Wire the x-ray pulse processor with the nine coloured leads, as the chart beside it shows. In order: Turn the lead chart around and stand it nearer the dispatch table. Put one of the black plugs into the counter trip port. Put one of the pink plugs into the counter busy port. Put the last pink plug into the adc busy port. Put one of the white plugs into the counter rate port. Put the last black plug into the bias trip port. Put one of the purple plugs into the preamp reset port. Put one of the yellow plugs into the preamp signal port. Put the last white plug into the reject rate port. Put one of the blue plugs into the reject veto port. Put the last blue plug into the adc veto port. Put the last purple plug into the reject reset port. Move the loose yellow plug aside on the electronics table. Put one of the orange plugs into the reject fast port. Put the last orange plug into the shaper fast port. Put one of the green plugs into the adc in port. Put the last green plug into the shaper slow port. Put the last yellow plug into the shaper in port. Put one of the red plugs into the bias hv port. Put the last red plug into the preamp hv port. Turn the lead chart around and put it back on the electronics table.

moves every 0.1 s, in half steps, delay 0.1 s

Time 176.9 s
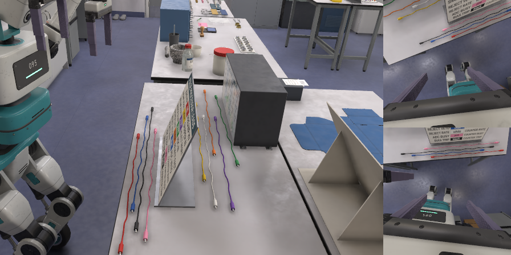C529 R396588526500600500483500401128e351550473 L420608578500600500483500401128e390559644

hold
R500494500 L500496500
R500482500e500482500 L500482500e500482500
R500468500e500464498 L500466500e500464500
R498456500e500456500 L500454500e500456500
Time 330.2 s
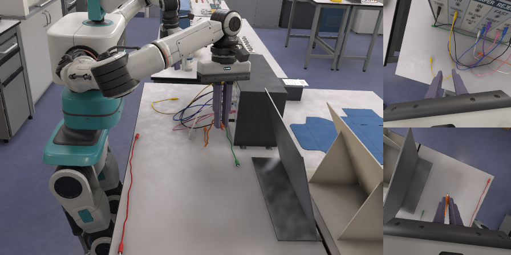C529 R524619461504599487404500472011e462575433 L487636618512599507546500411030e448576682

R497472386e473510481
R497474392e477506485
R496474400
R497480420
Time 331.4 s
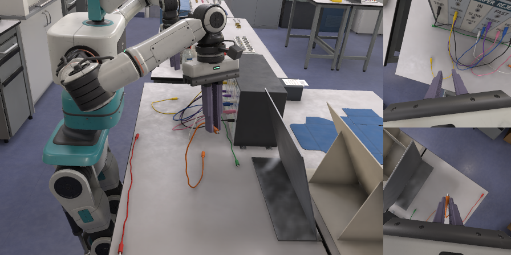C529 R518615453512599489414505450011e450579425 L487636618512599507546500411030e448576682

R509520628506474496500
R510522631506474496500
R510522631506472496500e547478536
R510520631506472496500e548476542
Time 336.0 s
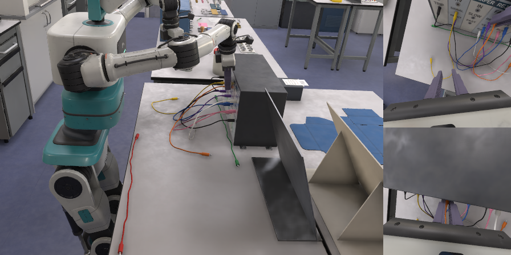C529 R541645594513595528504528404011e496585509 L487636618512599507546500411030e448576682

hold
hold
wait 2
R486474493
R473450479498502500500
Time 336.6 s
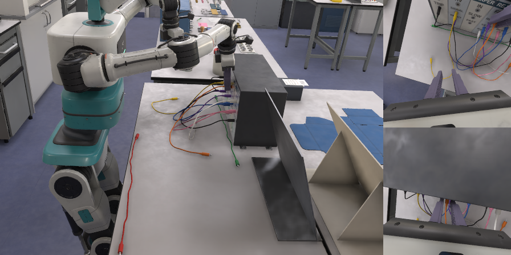C529 R541645594512595528504528404021e496585509 L487636618512599507546500411030e448576682

R460456444494508500500
R454478410492512500500
R463494384492512502500
R473498375492512502509e487478393 L502500494500502500486
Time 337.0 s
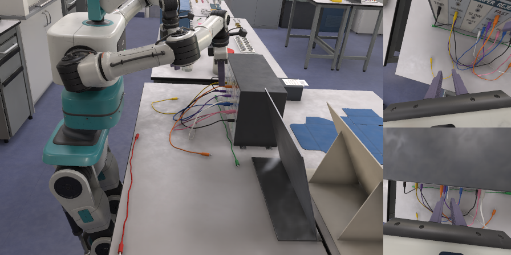C529 R533637583515596524499525403021e496578496 L487636618512599507546500411030e448576682

R475500371490514502500 L509504468500506498500
R475500371490514504500 L519508439500512498500
R478502369490512504500 L528510409502518496500
R479502371490512504500 L537510389502520496500
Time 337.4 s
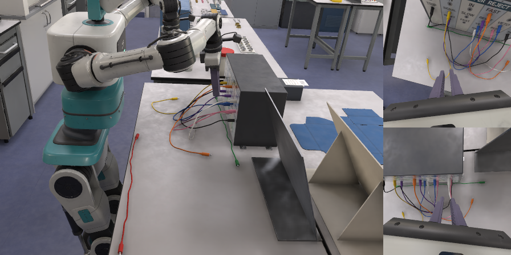C529 R527636555517597517489519402021e492575472 L489637611513599506542500409016e454573678

R477500371490512504500e454500410 L537512381500522496500e584468402
R477500371492512504500e446502412 L537514379500522496500e574474397
R477500371492512504500 L535514379500524494500e567486393
R477500371490514504500 L537512377498524494500e557496394
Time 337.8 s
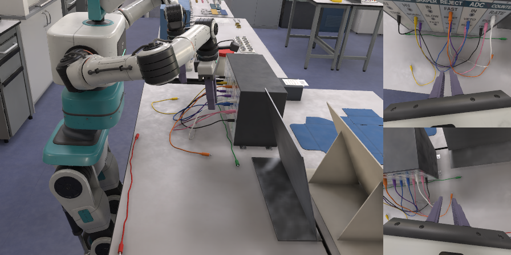C529 R522636527517598510480513403030e481575451 L497640586517598506527501404016e473566656

R477500371490514504500 L537512377498524494500e547502394
R479500373490512504500 L539512380498524494500e539508394
R483500375490512506500 L539514378498522494500e531512393
R493500386492512504500 L539516380498524494500e525520395
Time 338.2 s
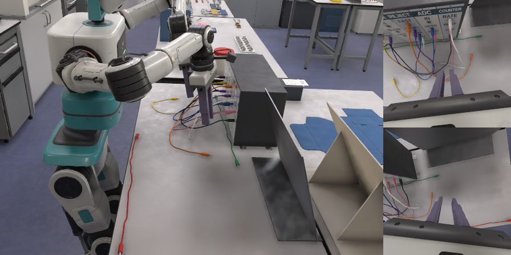C529 R517636499516599502470506405030e466579435 L505643559521598503509501400016e484566632

R511500418492512504500 L537528385498526494500e518528403
R528500453492510504500 L534544395498526492500e512534414
R523500479 L525574435496526492500e512544446
L513596473496522494500e515550483
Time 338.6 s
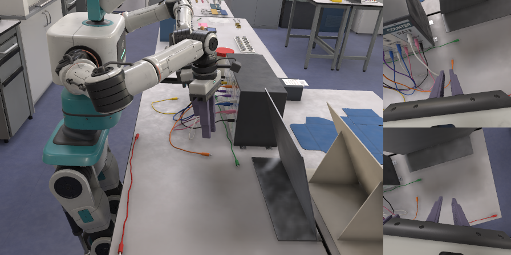C529 R519636480513599495462501407030e460582429 L512649534524597499490501400016e488572609

L508586492498514496500e512542495
R500500502 L508562498498508498500
L506532500
L502510500
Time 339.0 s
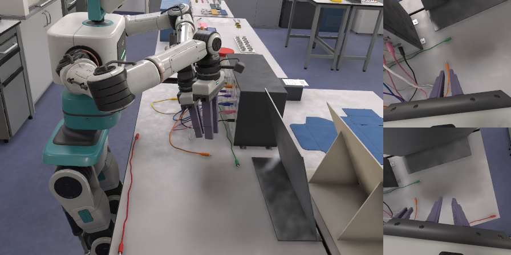C529 R520636479513599494462500408030e460582430 L514667530526596495479500402016e491581606

hold
hold
L508524498500500500503
L516548497500498500500
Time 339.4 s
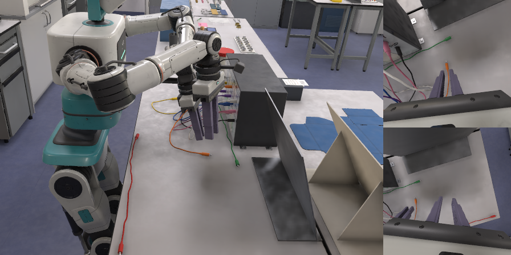C529 R520636479513599494462500408030e460582430 L514668530527596494479500402016e491582606

L518560497
L518562495
L514552497
L510536498500498498500e500518492
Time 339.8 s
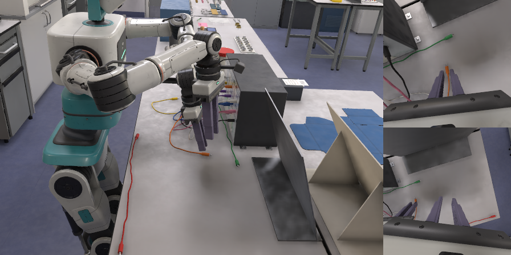C529 R520636479513599494462500408030e460582430 L518680529526596494480500402019e492590603

L506518498e498502490
Le498498496
hold
L500500500500500500481
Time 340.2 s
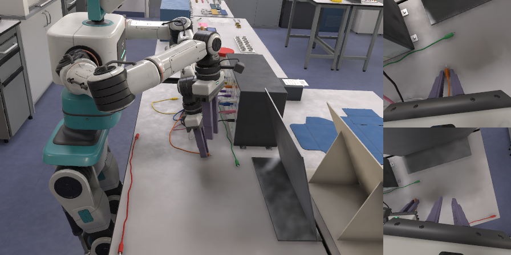C529 R520636479513599494462500408030e460582430 L520685529527596495480500402019e492592601

hold
hold
hold
hold
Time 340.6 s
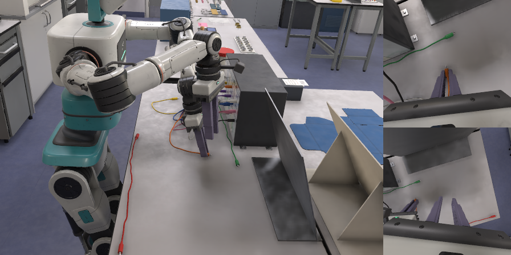C529 R520636479513599494462500408030e460582430 L520685529527596495480500402011e492592601

hold
L492470502
L486436503
L490406502500498500500
L496388500500496502500e491440512
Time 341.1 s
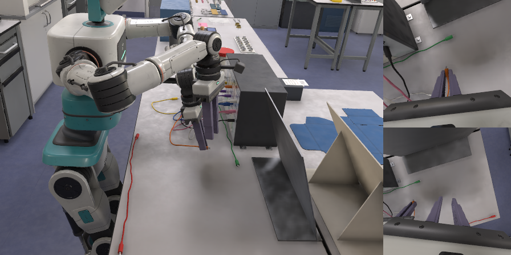C529 R520636479513599494462500408030e460582430 L518676529528596494480500402011e492588603

L500378500500494502500e488436509
L502378504500492500500e484438509
L505384522502494500500e483444521
L508396544502494500500e484450539
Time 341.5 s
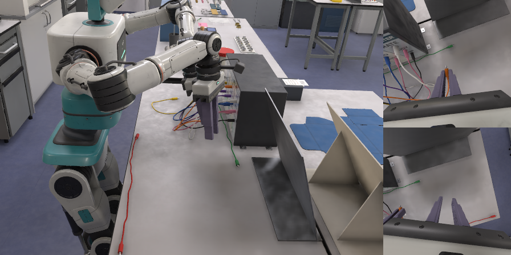C529 R520636479513599494462500408030e460582430 L518649530528596495485500401011e489575606

L515434579500492500500e489466572
L521472609500492502500e492486598
L525494621500494502500e489500608
L525500623502494500500e483506605
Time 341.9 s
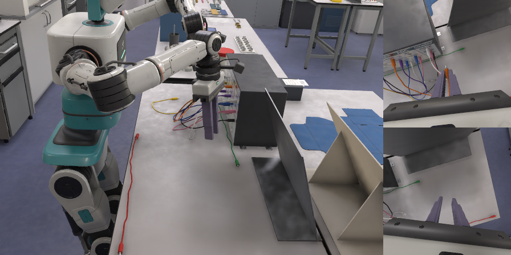C529 R520636479513599495462500408030e460582430 L521636549528596497490499400011e487567621

L525500623502494500500e478510601
L525500623502494502500e470512597
L525502623502494502500e464514591
L523502621502494500500e458516586
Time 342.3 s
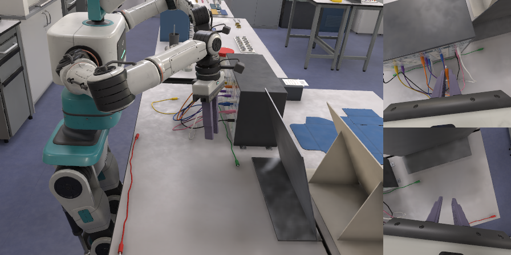C529 R520636479513599495462500408030e460582430 L527637576527596498494499400011e481569645

L523502621502494500500e457518580
L523508619502492500500e457524572
L522538603500492500500e463532558
L517572579500492500500e476536541
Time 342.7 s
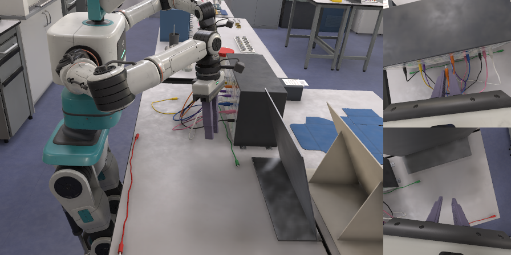C529 R520636479513599495462500408030e460582430 L532638603528596499499499400011e472574663

L510596544502494500500
L505604514502494498500
L510586500
L516558499
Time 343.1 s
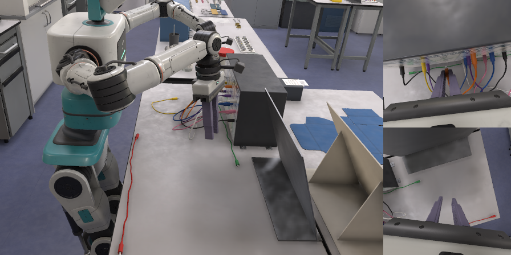C529 R520636479513599494462500408030e460582430 L534659611527596501504500400011e470583669

L512528501
hold
hold
hold
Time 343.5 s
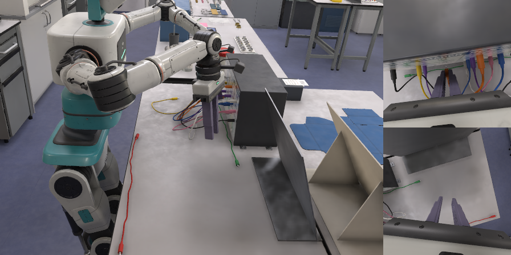C529 R520636479513599494462500408030e460582430 L536665611528596501504500400011e472587668

L506500498
L512500499
L516500499
L518500501
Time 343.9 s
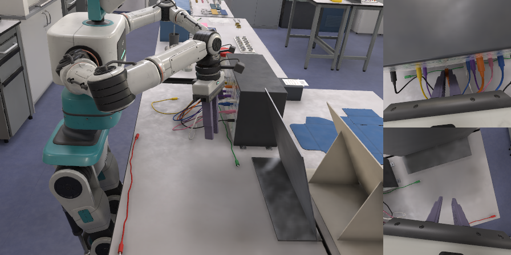C529 R520636479513599494462500408030e460582430 L538665611528596501504500400011e472587668

L522500501
L526500501
L528500501
L526500501
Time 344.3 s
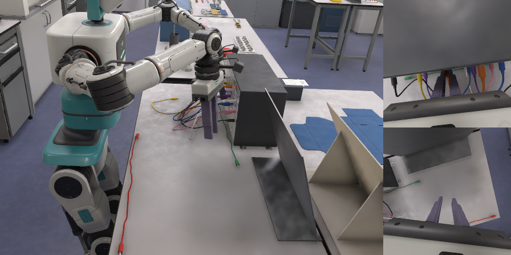C529 R520636479513599494462500408030e460582430 L540665611526597501504500400011e474587666

L514500501
L506500500e496490502
L500500500e494494506
L494500500e494496506
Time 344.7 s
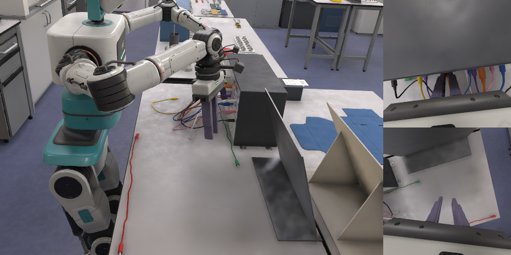C529 R520636479513599494462500408030e460582430 L541665611527596501504500400011e474587665

Le496498504
hold
hold
L494498500500500502510
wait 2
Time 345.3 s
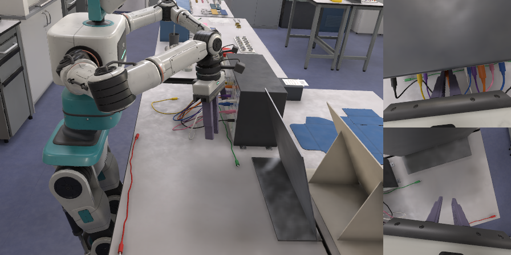C529 R520636479513599494462500408030e460582430 L541665611528596501504500400011e473586666

hold
hold
hold
hold
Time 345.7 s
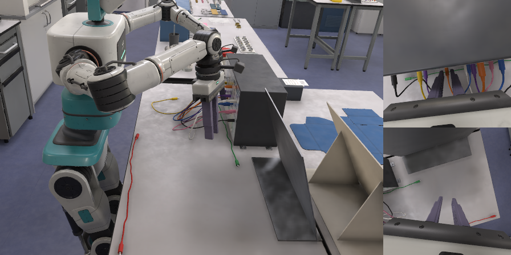C529 R520636479513599494462500408030e460582430 L540664611528596501504500400021e473586666

hold
hold
R491500520500510498500 L490472498500498500500
R488502544500522498500 L476440497500496502500
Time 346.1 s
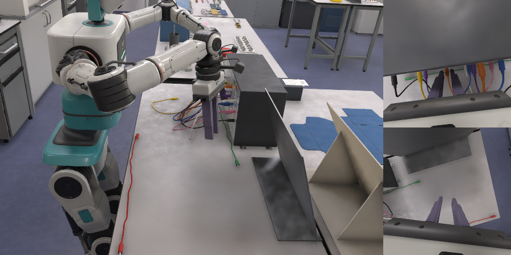C529 R520636480513599494461500408030e460582430 L540664611527596501504500400021e473586666

R511500571498526498500 L454416500500488504500
R540502592498526498500 L436408499500480506500
R558504601498526498500 L420414503500474510500e469454513
R562504601498526496500 L406428508498472510509e461458518
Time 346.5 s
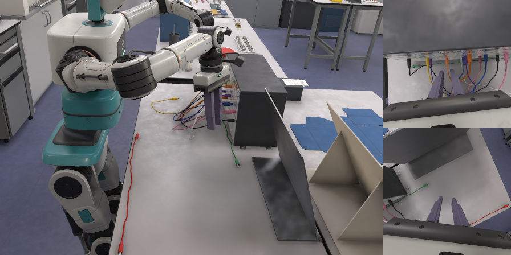C529 R525636497513599490444499417030e471578439 L528645611525597504516500401021e469579669

R562512599498526496500 L391452515498474510500
R560524593500528496500e560494601 L381478523498474510500
R555558568500530496500 L381494525498476510500
R546588540498530496500 L389498523498478510500
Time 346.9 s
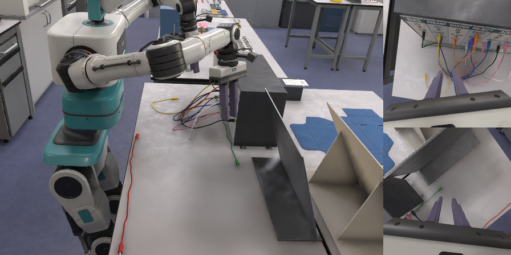C529 R538641518512598486427499431030e487575462 L504636614518598506535499406030e458574675

R535604516498526496500 L411498516498482508500
R528602503498522496500 L435500513498486508500
R520582495500514496500 L466500507
R512558493500506496500
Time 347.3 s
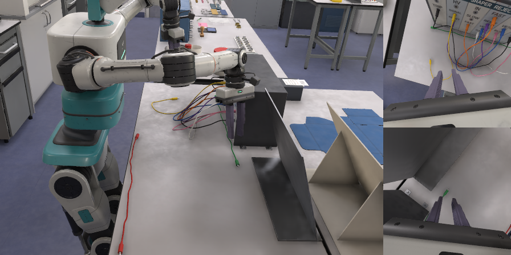C529 R545663521510598482416499446030e494584473 L487636618513599506546499411030e448576682

R506530492500502498500 L498502500
hold
hold
hold
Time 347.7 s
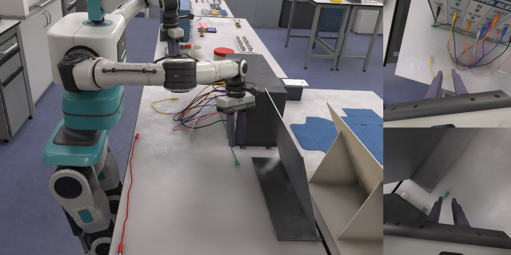C529 R546668521511598482415500448030e495588473 L487636618512599506546500411030e448577682

R502524494500502500500
R504550490
R507564488500502500500
R507564488
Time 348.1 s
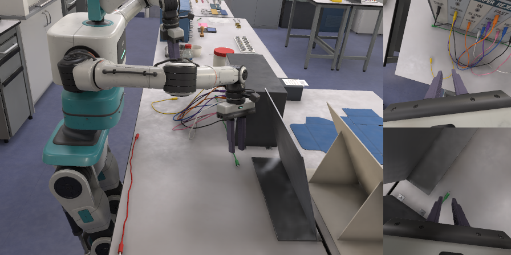C529 R546675519510598482414500449030e495591473 L487636618512599506546500411030e448577682

R506552492
R504536494
R502518496
hold
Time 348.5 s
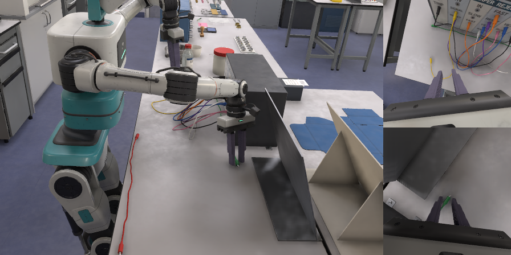C529 R547685517510598482414500449030e496597473 L487636618512599506546500411030e448577682

hold
R500500500500502500470
hold
R500500500500500500500
hold
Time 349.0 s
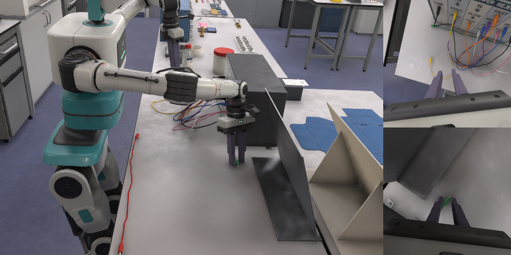C529 R548685517510598482413500450030e496597473 L487636618512599506546500411030e448577682

hold
hold
hold
hold
R496470506e500478502
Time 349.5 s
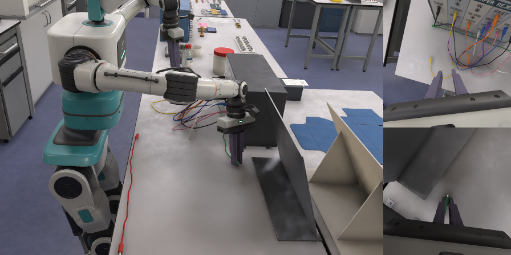C529 R548685517510598482414500450011e496597473 L487636618512599506546500411030e448577682

R492436510
R488408507
R484392501
R482384499
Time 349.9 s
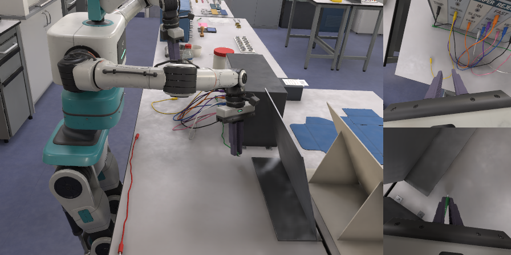C529 R546673519511598482414500450011e495590472 L487636618512599506546500411030e448577682

R480382497
R479384487
R477392469
R473416437e462460448
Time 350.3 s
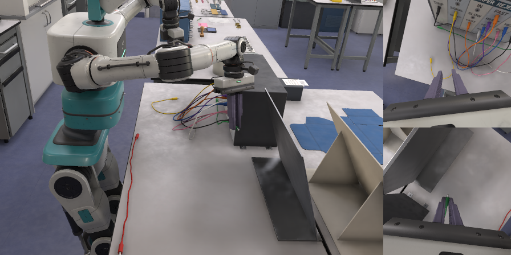C529 R542647518511598482414501449011e491578468 L487636618512599506546500411030e448577682

R470440411e453472430
R470456395
R471464389
R471468387
